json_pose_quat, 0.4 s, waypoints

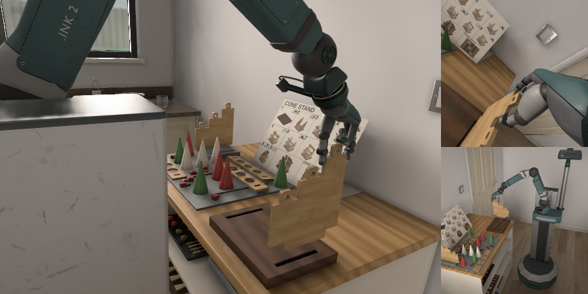R 79 -562 259, -1 0 -100, 1 -100 0, 39, tips 15 8 125, 15 81 125, 6 45 62. Base. Camera -364 -44 473, 84 -45 -31, -46 -89 4
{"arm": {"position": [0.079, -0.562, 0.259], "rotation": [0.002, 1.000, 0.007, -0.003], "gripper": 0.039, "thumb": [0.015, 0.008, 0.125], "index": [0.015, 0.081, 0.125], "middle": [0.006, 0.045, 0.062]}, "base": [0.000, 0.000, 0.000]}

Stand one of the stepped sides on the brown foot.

{"arm": {"position": [0.079, -0.552, 0.227], "rotation": [-0.003, 1.000, 0.007, -0.005], "gripper": 0.024, "thumb": [0.017, 0.041, 0.119], "index": [0.018, 0.049, 0.118]}}
